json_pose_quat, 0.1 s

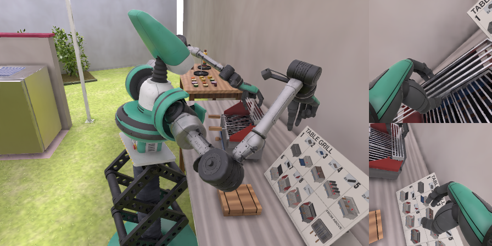R 345 -458 365, 0 0 -100, 91 42 0, 32, tips 15 23 124, 24 71 126, 6 71 125, -10 41 66, -21 40 60. L 528 -78 251, 22 -10 -97, -84 49 -24, 43, tips 16 -16 125, 24 -74 125, 7 -74 125, -11 -43 56, -22 -42 51. Base. Camera -282 -909 709, 40 79 -45, 90 -44 2
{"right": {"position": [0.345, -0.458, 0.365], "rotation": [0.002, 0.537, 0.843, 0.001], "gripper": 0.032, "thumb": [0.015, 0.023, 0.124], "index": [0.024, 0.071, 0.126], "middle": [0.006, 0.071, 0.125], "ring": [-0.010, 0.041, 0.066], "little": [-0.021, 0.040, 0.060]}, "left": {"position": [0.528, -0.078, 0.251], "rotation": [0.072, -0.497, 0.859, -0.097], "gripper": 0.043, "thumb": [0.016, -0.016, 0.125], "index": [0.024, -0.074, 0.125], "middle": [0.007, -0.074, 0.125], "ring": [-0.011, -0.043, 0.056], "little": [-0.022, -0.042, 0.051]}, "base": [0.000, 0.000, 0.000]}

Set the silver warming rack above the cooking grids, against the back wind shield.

{"right": {"position": [0.345, -0.457, 0.365], "middle": [0.006, 0.070, 0.125], "ring": [-0.010, 0.041, 0.065]}, "left": {"position": [0.527, -0.077, 0.242], "rotation": [0.071, -0.497, 0.859, -0.097], "gripper": 0.028, "thumb": [0.019, -0.057, 0.111], "index": [0.022, -0.055, 0.120], "middle": [0.006, -0.054, 0.118]}}
